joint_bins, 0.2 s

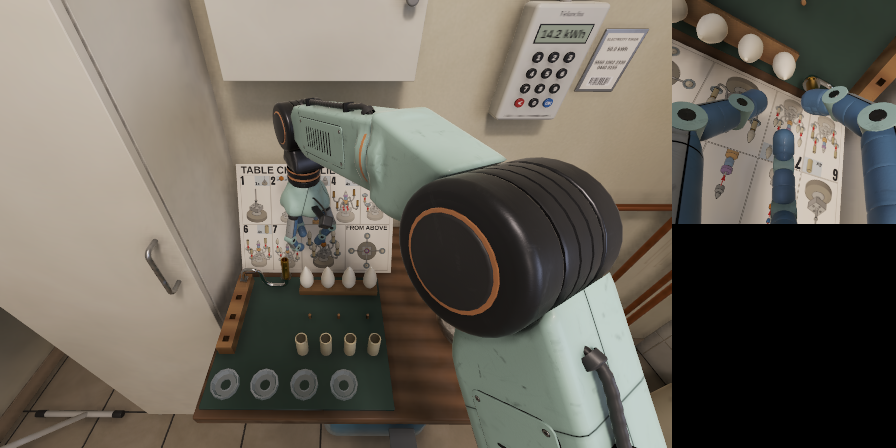R joints -28 28 66 -3 76 -59, 502 273 209, 0 3 -100, 3 100 3, 30, tips 0 -23 146, 20 12 146, -20 11 146. Torso joints 220. Base. Head 0 41. Camera 60 210 636, 75 0 -66, 0 -100 0

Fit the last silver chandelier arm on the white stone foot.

122 146 111 129 126 78 54 128 128 128 128 128 128 128 128 128 128 128 128 128 128 128
